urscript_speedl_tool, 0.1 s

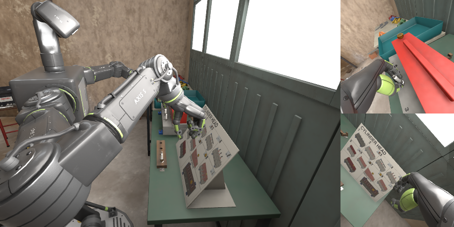R 60 267 452, 0 100 0, 94 1 34, 25, tips 15 27 124, 24 67 126, 6 67 125, -10 40 66, -21 39 60. L -25 465 1199, 22 97 6, 8 4 -100, 9, tips 15 -34 125, 24 -58 125, 6 -56 125, -10 -43 55, -22 -42 50. Base. Camera 1403, 1 40 92, 100 -3 0

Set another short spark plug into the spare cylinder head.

speedl(in_tool([0.000, 0.000, 0.000, 0.00, 0.00, 0.00]), a=5) # right
rq_move(189) # right
set_thumb([0.000, 0.000, 0.000]) # right
set_index([0.000, 0.000, 0.000]) # right
set_middle([0.000, 0.000, 0.000]) # right
set_ring([0.000, 0.000, 0.000]) # right
set_little([0.000, 0.000, 0.000]) # right
speedl(in_tool([0.000, 0.000, 0.000, 0.02, -0.07, 0.01]), a=5) # left
rq_move(255) # left
set_thumb([0.000, 0.000, 0.000]) # left
set_index([0.000, 0.000, 0.000]) # left
set_middle([0.000, 0.000, 0.000]) # left
set_ring([0.000, 0.000, 0.000]) # left
set_little([0.000, 0.000, 0.000]) # left
set_base([0.000, 0.000, 0.00])
